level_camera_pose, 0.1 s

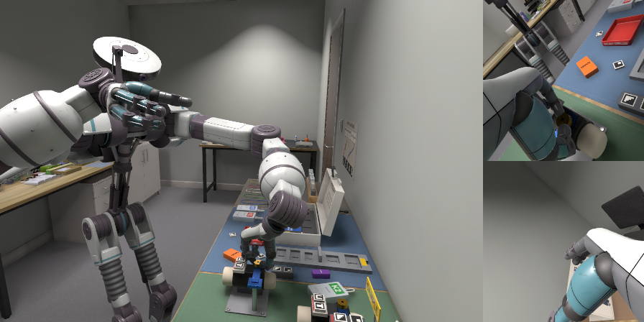R -136 32 604, 97 18 -16, -18 13 -98, 119, tips 21 -14 152, 30 130 154, 6 130 155. L 48 524 845, -1 100 -1, 74 0 -68, 9, tips 26 -37 133, 26 -76 135, 9 -56 78. Base. Camera 626, 0 22 97, 100 0 0
R466508401597518484482513402119t500500500i500500500m500500500 L512631461499600499574500432009t500500500i500500500m500500500 B500500500

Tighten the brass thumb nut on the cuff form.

R466508401597518485482513402119 L512631462500600500547500411000t499486494i503516491
